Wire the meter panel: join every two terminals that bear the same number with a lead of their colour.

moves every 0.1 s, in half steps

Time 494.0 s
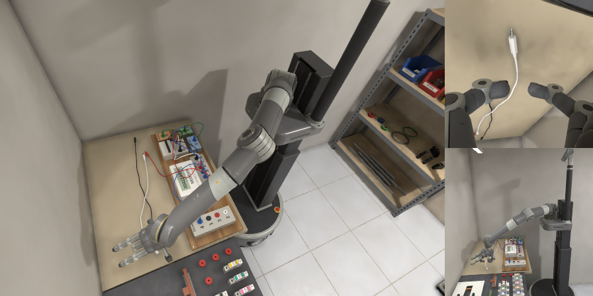C550 R458755336468593519418483445025t500475658i530625657m500523660r470624657e547647380

R500462500472570487500
R502462500470580483500
R502466500473584481500
R504468503477584480500
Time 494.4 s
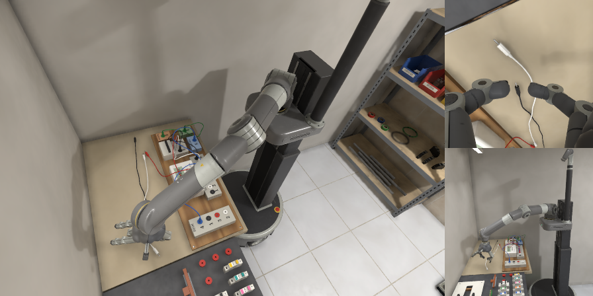C550 R458748336486598512401486498025t500475658i530625657m500523660r470624657e538640384

R504470501481586479500
R504470501485586477500
R506472501492586474500
R506474501496586473500
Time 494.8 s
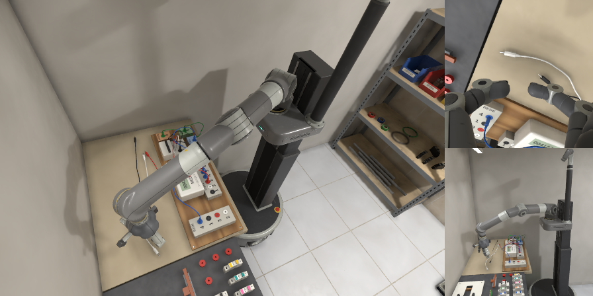C550 R460741335508600503421504561025t500475658i530625657m500523660r470624657e528639390

R506478501498588473500
R508476501502588472500
R510476502507586471500
R512478500511584469500
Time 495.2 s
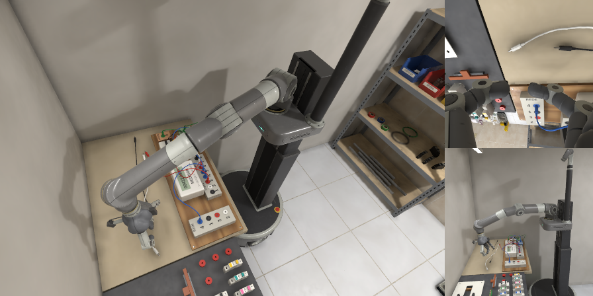C550 R463735335528595491488513598025t500475658i530625657m500523660r470624657e520639396

R512478500513584470500
R514476500517584470500
R518474501519584471500
R520476501519580473500
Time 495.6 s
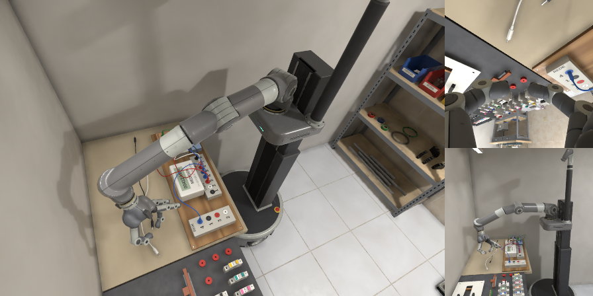C550 R466729335540590480552496585025t500475658i530625657m500523660r470624657e517636400

R520478499514570478500
R521482497511560483500
R518490499506544491500
R514500500502528498500
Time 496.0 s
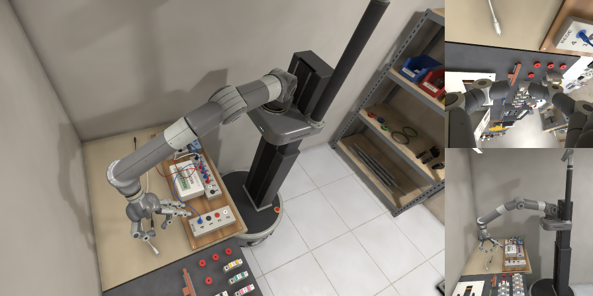C550 R470726334539587470580485559025t500475658i530625657m500523660r470624657e521624399

R508502501500514500500
R502500502500504500500
hold
hold
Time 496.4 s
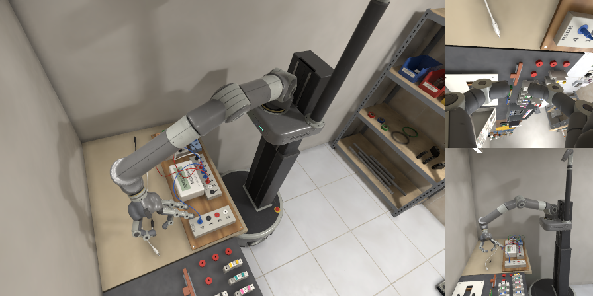C550 R471727334537587468583484553025t500475658i530625657m500523660r470624657e523621398

B501500500
B508500500
B519500500
B524500500
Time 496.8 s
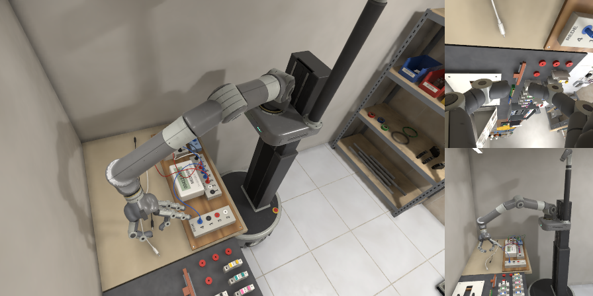C550 R468726333537587468583485553025t500475658i530625657m500523660r470624657e520621397

R494504497 B518500500
hold
hold
hold
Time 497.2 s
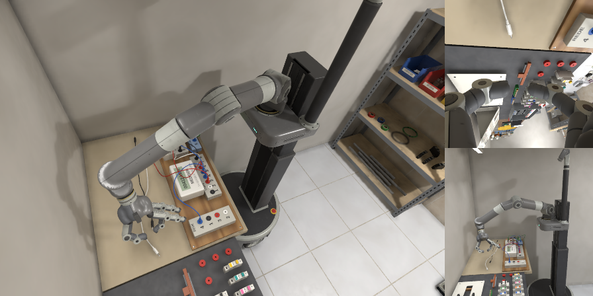C550 R464726331537587468583485554025t500475658i530625657m500523660r470624657e515622395

hold
hold
hold
hold
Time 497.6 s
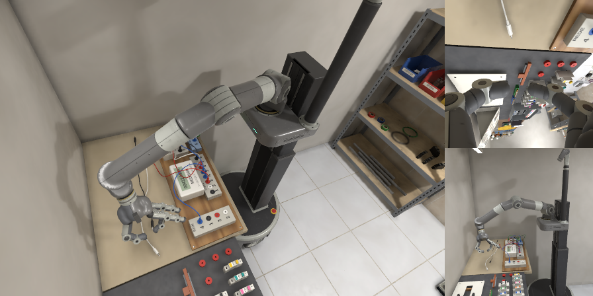C550 R463726331537587468583484553025t500475658i530625657m500523660r470624657e515622395

R500518500
R500538500
R500556500
R500568500
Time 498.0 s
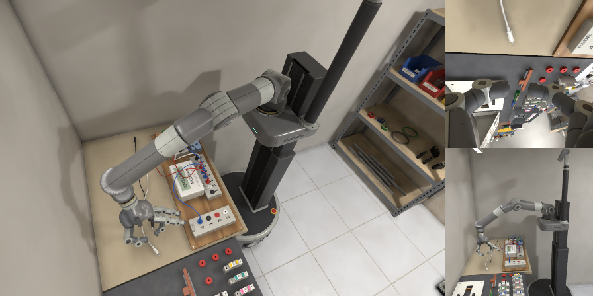C550 R463736331537587468583484554025t500475658i530625657m500523660r470624657e514627394

R500580502
R498586502
R498580500
R500566500
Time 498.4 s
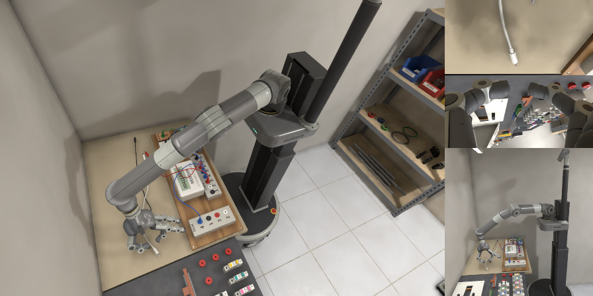C550 R463754331537587468583484554025t500475658i530625657m500523660r470624657e511640394

R502548500
R500534500
R500516500
R500504502
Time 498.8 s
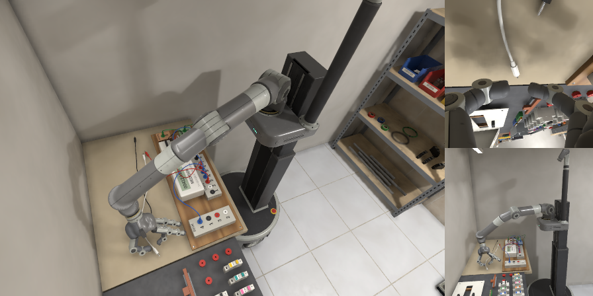C550 R463760331537587468583484553025t500475658i530625657m500523660r470624657e510647394

R500498500
hold
R500502500
R500514500
